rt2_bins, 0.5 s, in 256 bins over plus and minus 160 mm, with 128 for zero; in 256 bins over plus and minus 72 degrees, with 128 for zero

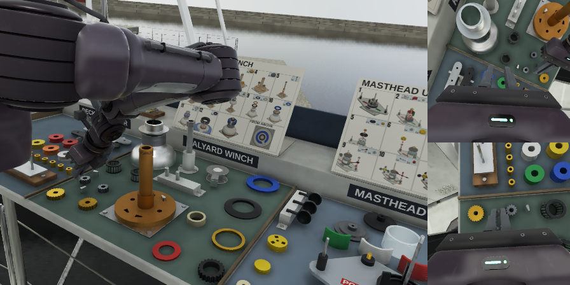R 408 154 52, 0 59 -81, 100 0 0, 7. L 565 217 184, 14 -39 -91, -94 -34 0, 25. Base. Camera -148 -561 501, 82 44 -37, 50 -86 8

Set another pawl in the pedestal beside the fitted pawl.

0 197 54 133 132 128 164 254 128 128 128 128 128 128 198 128 128 128
